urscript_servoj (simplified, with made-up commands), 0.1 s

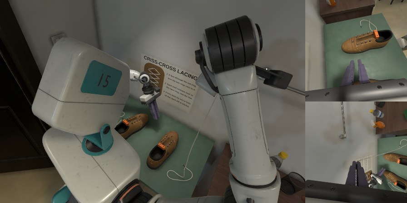R joints 157 36 -76 75 -76 108 -41, 378 -203 683, 79 17 -60, -61 9 -78, 4. L joints 109 41 -109 93 -56 62 139, 498 93 157, 1 -47 -88, -100 -9 4, 13. Torso joints 299. Base. Camera -52 -315 924, 56 46 -68, 70 -71 9
right: servoj([2.7466, 0.6351, -1.3231, 1.3035, -1.3329, 1.8915, -0.7132])
right: rq_move(248)
left: servoj([1.8965, 0.7071, -1.9003, 1.6218, -0.9768, 1.0837, 2.4221])
left: rq_move(228)
set_torso([0.299])
set_base([0.000, 0.000, 0.0000])

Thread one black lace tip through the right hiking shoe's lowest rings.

right: rq_move(255)
set_base([0.000, 0.000, 0.0005])
